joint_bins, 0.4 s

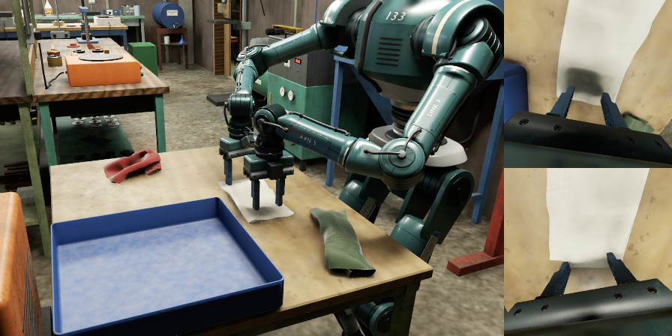R joints 63 36 -89 98 66 -79 -39, 426 -142 15, 0 0 -100, 97 22 0, 68. L joints 42 16 -57 91 43 -102 -34, 438 62 33, 0 1 -100, -100 0 0, 50. Torso joints 434. Base. Camera 873 958 518, -37 -85 -37, -92 40 2

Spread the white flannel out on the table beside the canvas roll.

127 127 128 126 128 130 127 157 128 128 128 127 128 128 128 116 128 128 128 128
